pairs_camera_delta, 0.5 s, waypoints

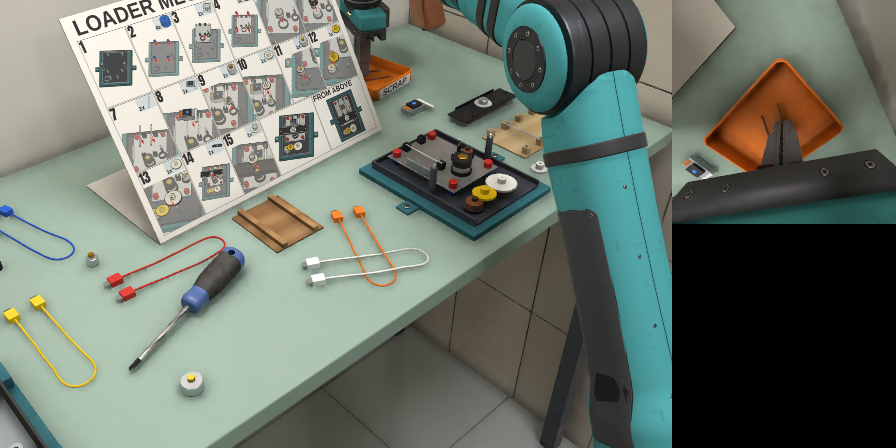R 47 -282 1348, 1 79 61, -32 -57 75, 2. Base. Camera 1460, 0 -80 -61

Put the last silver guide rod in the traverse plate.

position x=+0 y=+0 z=+0 grip=+11 | base forward=+0 left=+0 turn_left=+0.0
